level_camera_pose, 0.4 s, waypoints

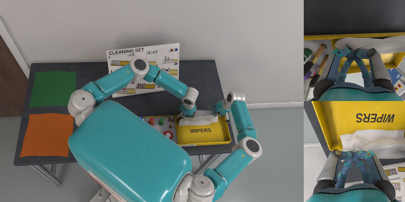R 465 1266 642, -15 98 12, -76 -19 62, 0, tips 0 -9 120, 6 0 118, 0 4 118, -7 0 119. L 298 1268 622, 14 99 1, 64 -9 77, 3, tips 0 9 120, 10 0 120, 0 -8 120, -5 0 118. Base. Camera 2167, 7 87 48, 100 -8 0
R616816410485598512424481562000t500500500i500500500m500500500r500500500 L575817406514599501564491577003t500500500i500500500m500500500r500500500 B500500500

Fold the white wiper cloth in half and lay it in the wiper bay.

R616818411485598512424481562000t500526479i468500467m500471470r534500465 L574818406514599501564491577000t500486490i476500484m500522483r519500486
